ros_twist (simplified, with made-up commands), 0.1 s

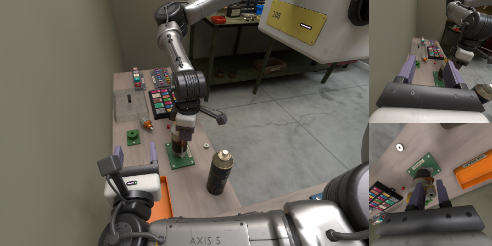R 417 90 171, 0 0 -100, 44 90 0, 28. L 571 210 268, -12 -99 0, -99 12 0, 62. Base. Camera 542 468 591, -21 -69 -69, -96 27 3

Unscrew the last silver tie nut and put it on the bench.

right_twist: {linear: {x: 0.019, y: 0.013, z: 0.001}, angular: {x: 0.00, y: 0.00, z: -2.19}}
right_gripper: {position: 0.028}
left_twist: {linear: {x: 0.000, y: 0.000, z: 0.000}, angular: {x: 0.00, y: 0.00, z: 0.00}}
left_gripper: {position: 0.062}
cmd_vel: {linear: {x: 0.000, y: 0.000}, angular: {z: 0.00}}
